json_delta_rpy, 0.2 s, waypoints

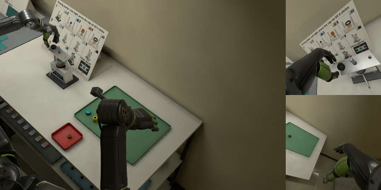R 418 -325 1228, 0 0 -100, 100 0 0, 96, tips 15 -12 123, 21 106 124, 4 106 125, -13 107 122, -28 104 102. L 546 476 999, 0 0 -100, -95 -32 0, 34, tips 14 -22 124, 24 -71 125, 7 -71 125, -10 -40 66, -21 -39 60. Base. Camera 9 -709 2017, 50 46 -74, 75 -65 11

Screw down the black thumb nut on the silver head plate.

{"right": {"position": {"x": 0.7, "y": 1.9, "z": 0.2}, "rotation": {"roll": -0.1, "pitch": 0.0, "yaw": 0.0}}, "left": {"position": {"x": -20.3, "y": -7.2, "z": -0.8}, "rotation": {"roll": 0.1, "pitch": 0.0, "yaw": -0.1}, "grip": 0.32, "thumb": {"thumb_x": -0.3, "thumb_y": -2.1, "thumb_z": -0.4}, "index": {"index_x": -0.3, "index_y": 0.7, "index_z": 0.0}, "ring": {"ring_x": 0.0, "ring_y": -0.1, "ring_z": -0.1}, "little": {"little_x": 0.1, "little_y": 0.0, "little_z": -0.1}}, "base": {"forward": 0.3, "left": 0.3, "turn_left": 0.0}}
